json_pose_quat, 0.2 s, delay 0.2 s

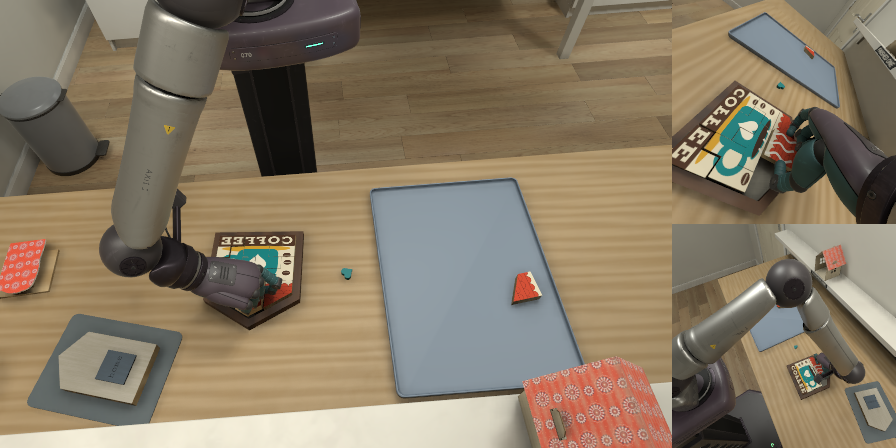R 489 -102 32, -8 1 -100, 21 98 0, 27, tips 16 19 107, 16 75 108, 6 45 63, -10 43 56, -22 42 51. Base. Camera 856 9 750, -55 7 -83, 19 98 -4
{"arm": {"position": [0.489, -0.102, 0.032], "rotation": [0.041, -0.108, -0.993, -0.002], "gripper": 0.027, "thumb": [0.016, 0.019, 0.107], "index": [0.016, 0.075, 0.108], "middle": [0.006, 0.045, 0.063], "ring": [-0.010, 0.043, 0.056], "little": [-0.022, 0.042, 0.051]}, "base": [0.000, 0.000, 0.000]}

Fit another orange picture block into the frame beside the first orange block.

{"arm": {"position": [0.488, -0.102, 0.023], "gripper": 0.011, "thumb": [0.016, 0.026, 0.105], "index": [0.017, 0.068, 0.106], "ring": [-0.010, 0.044, 0.055], "little": [-0.021, 0.041, 0.051]}}
